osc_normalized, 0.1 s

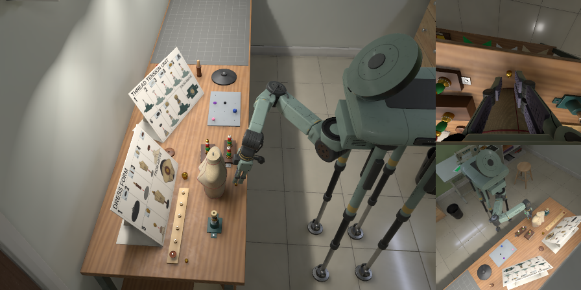R 621 88 57, 21 3 -98, -14 99 0, 25. Base. Camera 614 1053 1360, 6 -66 -75, -100 -7 -2

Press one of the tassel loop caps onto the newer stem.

[0.001, 0.002, -0.001, 0.000, 0.000, 0.000, 0.59, 0.000, 0.000, 0.000]
